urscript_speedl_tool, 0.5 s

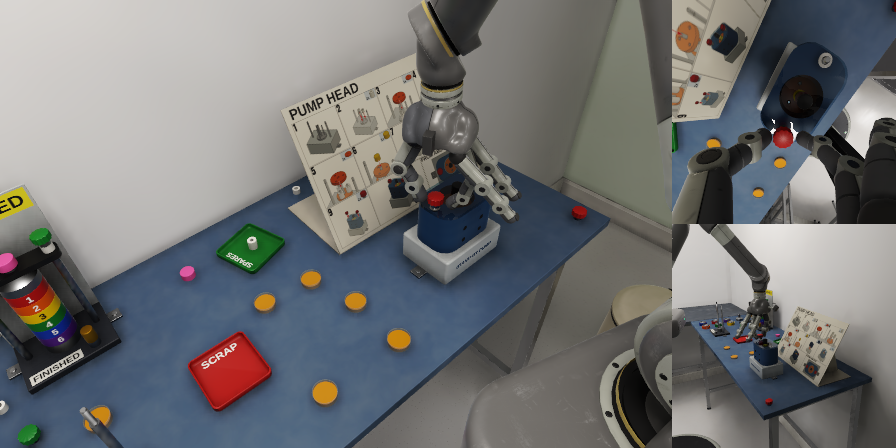R 133 527 634, 3 100 -2, 91 -3 -42, 32, tips 0 -29 175, 30 118 163, 0 27 178, -30 124 157. Base. Camera 703, -5 68 74, 100 7 0

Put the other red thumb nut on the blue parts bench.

speedl(in_tool([-0.001, -0.001, 0.000, 0.00, -0.06, 1.66]), a=5)
rq_move(215)
set_thumb([0.000, 0.007, 0.000])
set_index([0.000, 0.004, -0.002])
set_middle([0.000, -0.008, 0.000])
set_ring([0.000, 0.000, 0.000])
set_base([0.000, 0.000, 0.000])
